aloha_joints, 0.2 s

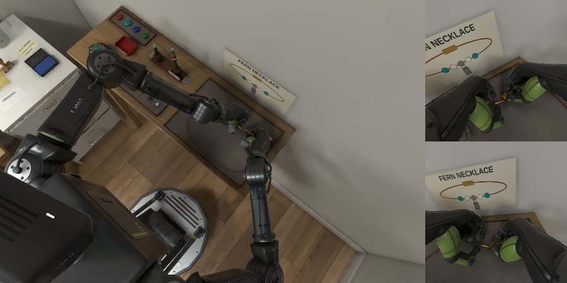R joints 38 36 -48 102 34 -47 80, 563 -73 919, 16 70 -70, 98 -22 0, 0, tips 11 44 121, 16 62 127, 7 46 63, -10 43 56, -22 42 51. L joints 95 17 -115 88 56 -40 95, 559 -41 924, -4 -33 -94, -99 10 1, 10, tips 17 -29 106, 18 -65 108, 6 -43 74, -10 -40 65, -21 -39 59. Torso joints 443. Base. Camera 244 -186 1795, 23 20 -95, 65 -76 -1
[1.654, 0.296, -2.004, 1.542, 0.980, -0.705, 1.653, 0.11, 0.017, -0.029, 0.106, 0.018, -0.065, 0.108, 0.006, -0.043, 0.074, -0.010, -0.040, 0.065, -0.021, -0.039, 0.059, 0.669, 0.631, -0.844, 1.773, 0.594, -0.826, 1.400, 0.00, 0.011, 0.044, 0.121, 0.016, 0.062, 0.127, 0.007, 0.046, 0.063, -0.010, 0.043, 0.056, -0.022, 0.042, 0.051, 0.443, 0.000, 0.000, 0.000]

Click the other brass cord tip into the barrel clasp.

[1.660, 0.300, -2.002, 1.549, 0.989, -0.708, 1.647, 0.10, 0.017, -0.029, 0.106, 0.018, -0.065, 0.108, 0.006, -0.044, 0.075, -0.010, -0.040, 0.066, -0.021, -0.039, 0.060, 0.667, 0.628, -0.846, 1.768, 0.592, -0.823, 1.399, 0.00, 0.021, 0.079, 0.100, 0.025, 0.013, 0.097, 0.007, 0.045, 0.063, -0.010, 0.043, 0.056, -0.022, 0.042, 0.050, 0.443, 0.000, 0.000, 0.000]
